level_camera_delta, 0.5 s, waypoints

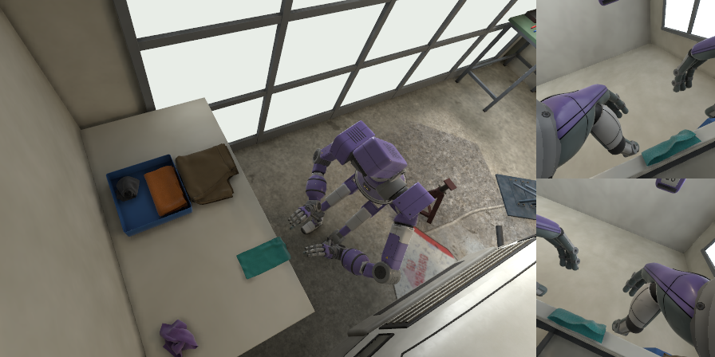R 339 1431 503, -73 11 -68, -10 -99 -6, 58, tips 15 10 124, 21 83 125, 4 83 125, -13 84 121. L 403 1431 374, -98 11 -17, 11 99 5, 57, tips 15 -11 124, 21 -83 125, 4 -83 125, -13 -84 121. Base. Camera 1469, 13 87 47, 99 -15 0

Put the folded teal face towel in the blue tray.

R496547494487497524502t500499500i500501500m500501500r500500500 L491547508488502524503t500501500i500499500m500499500r500499500 B500500500
